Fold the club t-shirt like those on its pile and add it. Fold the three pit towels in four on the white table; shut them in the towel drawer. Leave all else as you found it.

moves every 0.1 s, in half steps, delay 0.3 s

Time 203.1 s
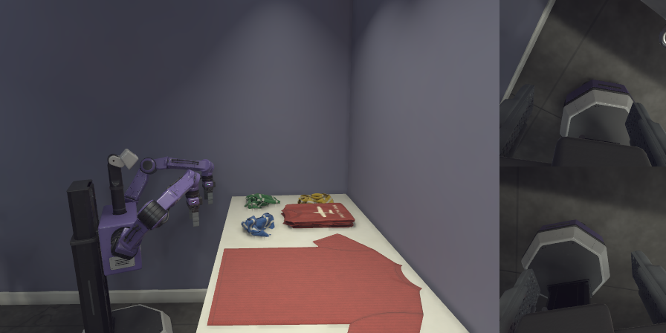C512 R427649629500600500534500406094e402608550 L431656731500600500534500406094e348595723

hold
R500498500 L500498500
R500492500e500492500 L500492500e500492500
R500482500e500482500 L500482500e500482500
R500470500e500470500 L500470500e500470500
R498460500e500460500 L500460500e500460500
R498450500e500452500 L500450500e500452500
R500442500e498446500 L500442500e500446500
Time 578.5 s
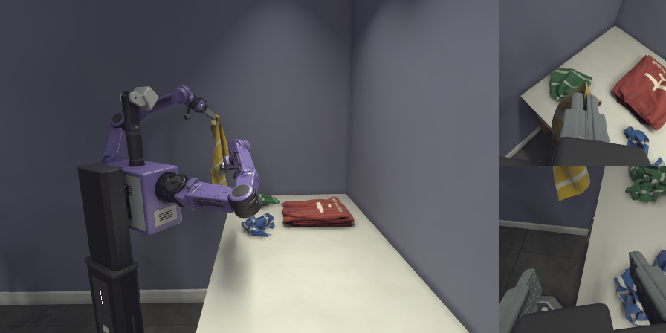C512 R476588624477565573595500530090e494583506 L452526698568557546556500417002e337527667

B500500446
R501500498 L503500497 B500500439
B500500433
B500500428
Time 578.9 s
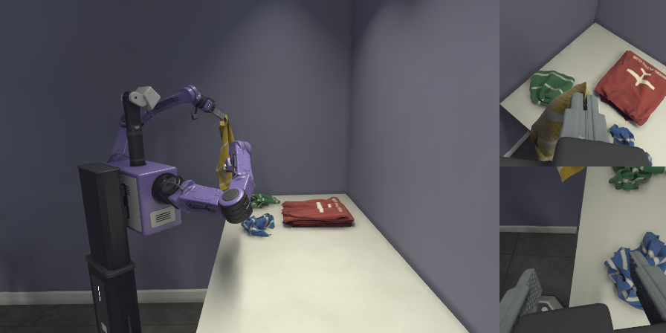C512 R481588612486565575598500519090e487583495 L466526688573557538547500411002e347527671

B500500424
R500500498 B499500421
B499500419
L500500500 B500500419
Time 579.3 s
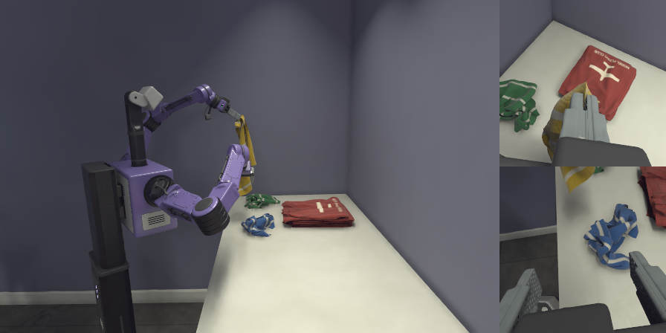C512 R487588589501565576600500498090e469583474 L489526666579557523527500404002e368527674

B500500421
B500500424
B500500428
B500500433
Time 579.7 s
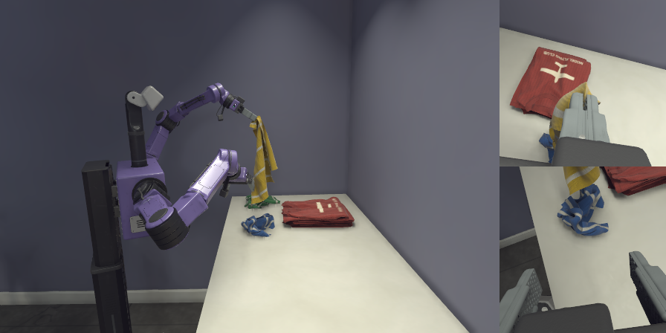C512 R488588561520565574597500474090e443583454 L508526635582557503503500400002e393527672

B500500440
B500500447
L499500502 B500500456
B499500465
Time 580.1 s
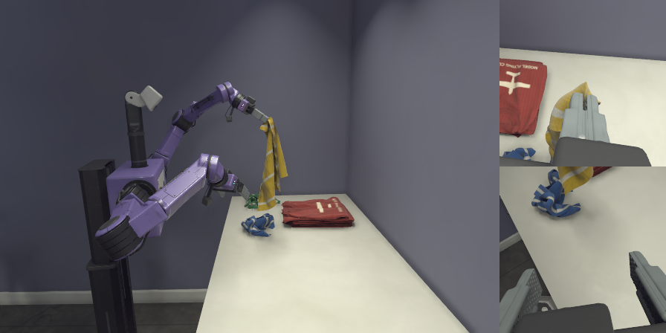C512 R484588537535565568589500454090e416583442 L519526605581557486482500402002e414527666

R501500504 L499498504 B499500475
B500500484
L499498506
hold
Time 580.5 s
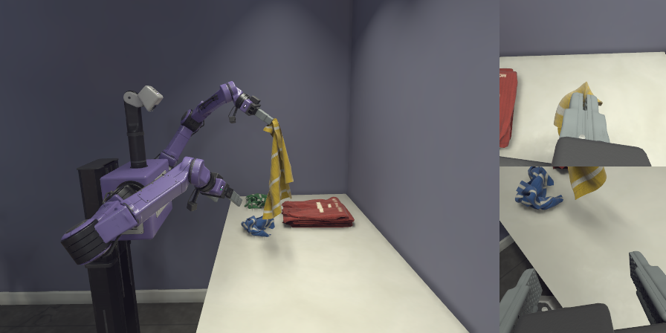C512 R478588523543565563582500443090e397583437 L522526587578557476470500405002e427527659

L501502504
hold
hold
R500498500
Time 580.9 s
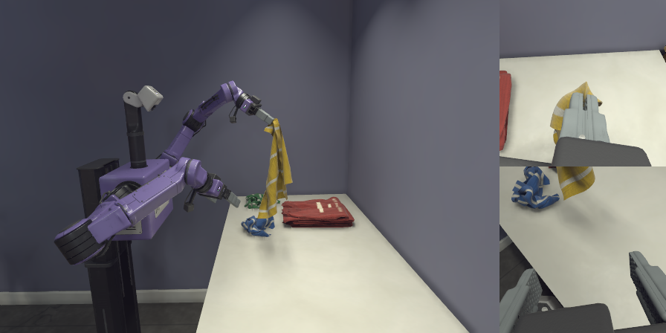C512 R478589522544565562581500442090e394583437 L523526585578557474468500405002e429527658

hold
hold
hold
hold
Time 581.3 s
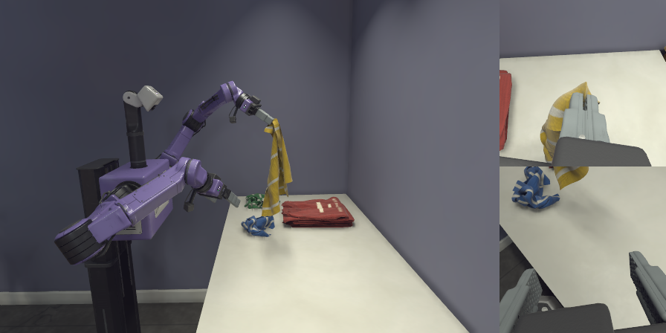C512 R478588522544565562581500442090e394583437 L522526585578557474468500405002e429527658

hold
hold
hold
hold
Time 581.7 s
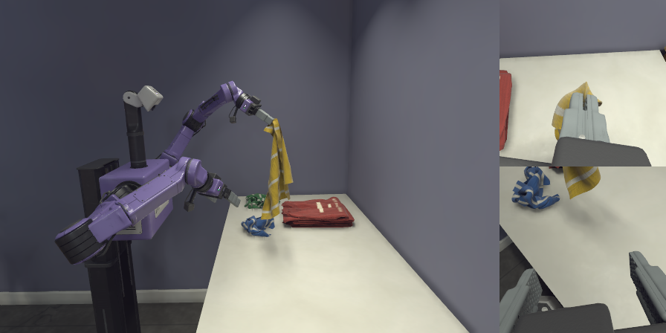C512 R478588522544565562581500442090e394583437 L522526585578557474468500405002e429527658

hold
hold
hold
hold
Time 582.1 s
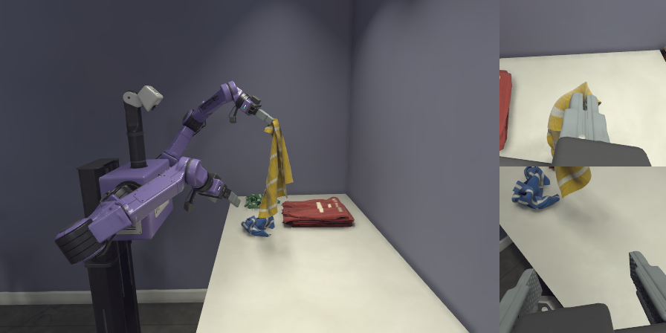C512 R478588522544565562581500442090e394583437 L522526585578557474468500405002e429527658

hold
hold
hold
hold
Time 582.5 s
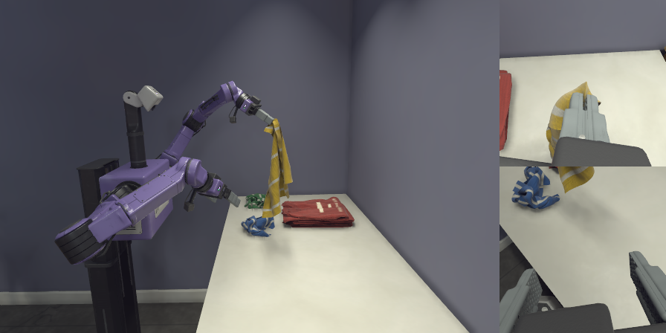C512 R478588522544565562581500442090e394583437 L522526585578557474468500405002e429527658

hold
hold
hold
hold
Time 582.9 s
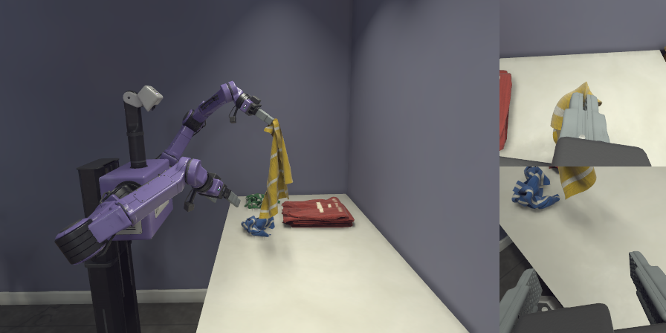C512 R478588522544565562581500442090e394583437 L522526585578557474468500405002e429527658

hold
hold
hold
hold
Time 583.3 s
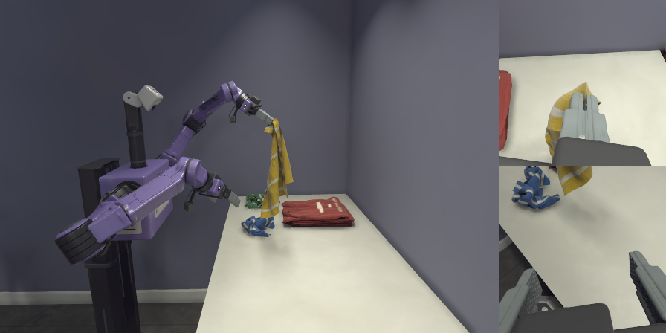C512 R478588522544565562581500442090e394583437 L522526585578557474468500405002e429527658

hold
hold
hold
hold
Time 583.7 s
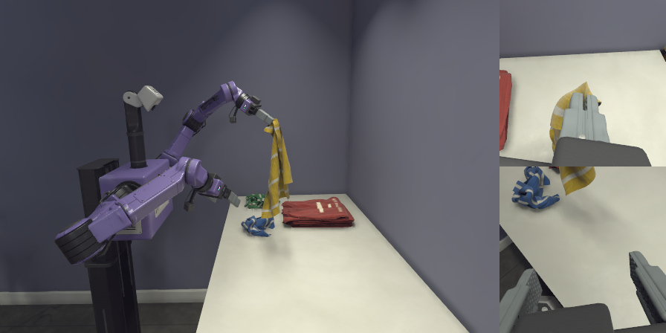C512 R478588522544565562581500442090e394583437 L522526585578557474468500405002e429527658

hold
hold
hold
hold
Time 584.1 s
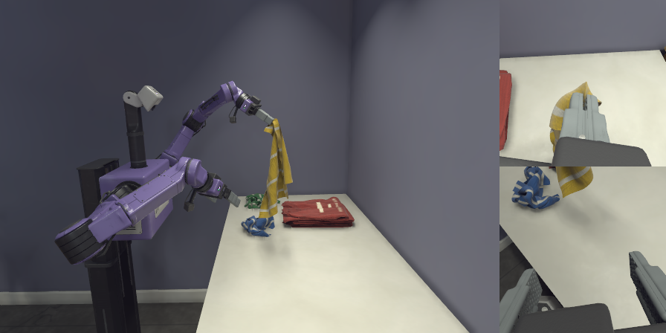C512 R478588522544565562581500442090e394583437 L522526585578557474468500405002e429527658

hold
hold
hold
hold
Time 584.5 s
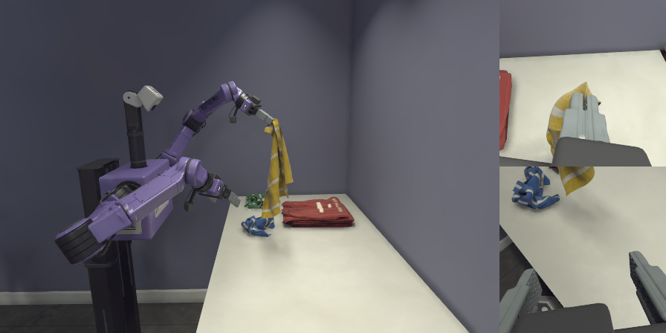C512 R478588522544565562581500442090e394583437 L522526585578557474468500405002e429527658

hold
hold
hold
hold
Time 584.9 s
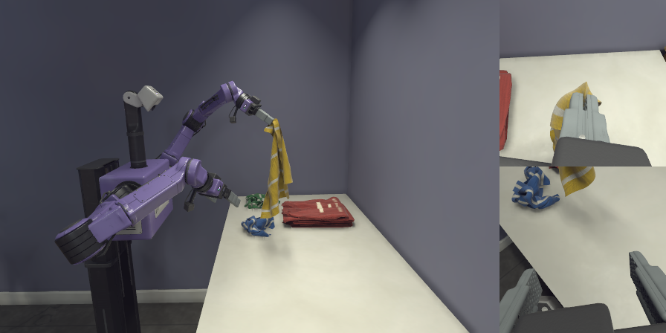C512 R478588522544565562581500442090e394583437 L522526585578557474468500405002e429527658

hold
hold
hold
hold
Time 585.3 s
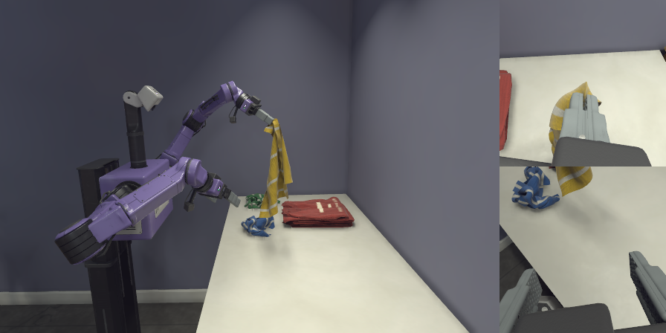C512 R478588522544565562581500442090e394583437 L522526585578557474468500405002e429527658

hold
hold
hold
hold
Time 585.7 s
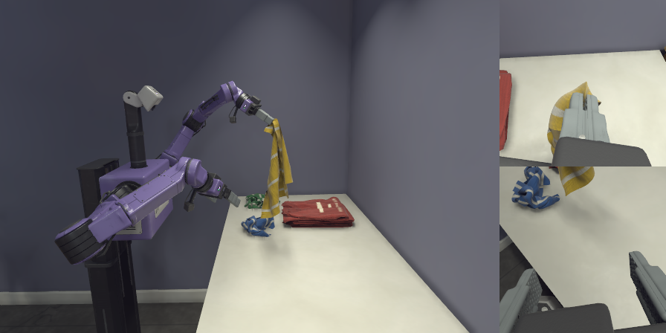C512 R478588522544565562581500442090e394583437 L522526585578557474468500405002e429527658

hold
hold
hold
hold
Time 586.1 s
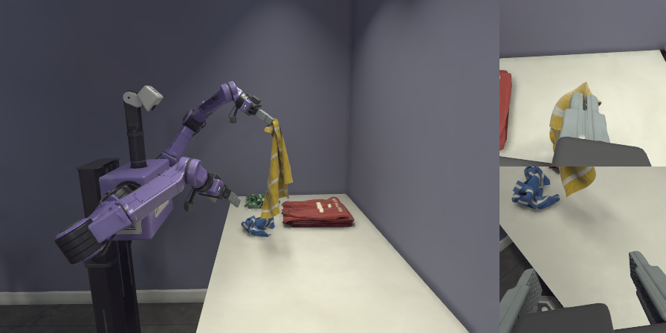C512 R478588522544565562581500442090e394583437 L522526585578557474468500405002e429527658

hold
hold
hold
hold
